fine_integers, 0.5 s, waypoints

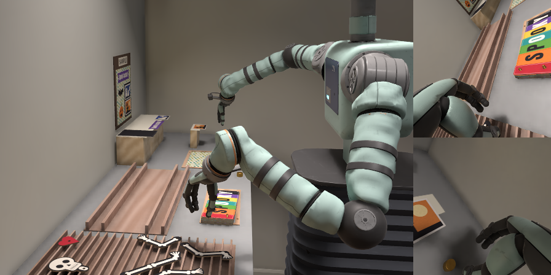R 413 -703 94, 0 0 -100, 18 -98 0, 37, tips 13 14 105, 20 64 105, 5 64 105. L 407 237 85, 1 0 -100, -78 62 -1, 32, tips 13 -17 104, 20 -62 105, 6 -62 105. Base. Camera 317 1202 505, 8 -97 -25, -100 -9 2
41293,-70283,9415,-31269,-2827,-34,3744,1258,1416,10454,1969,6404,10531,500,6437,10494,40683,23650,8498,-13661,28183,-64,3229,1288,-1702,10435,1971,-6163,10518,552,-6219,10531,0,0,0

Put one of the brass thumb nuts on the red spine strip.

41256,-70276,884,-31270,-2836,-39,3791,1260,1367,10452,1973,6451,10528,503,6461,10539,40690,23631,8492,-13658,28177,-48,3228,1292,-1710,10454,1967,-6161,10525,550,-6224,10511,-7,-16,-2
